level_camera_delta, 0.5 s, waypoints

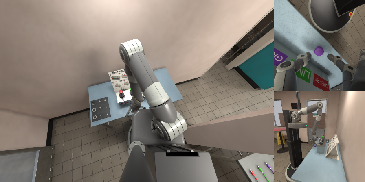R -19 973 287, -10 99 2, -50 -3 -86, 52, tips 0 -39 176, 30 125 157, 0 36 178, -30 125 157. Base. Head 0 63. Camera 1024, 0 89 45, 100 0 0

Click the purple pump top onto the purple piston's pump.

R499526500500500501499t500500500i500500500m500500500r500500500 B500500500
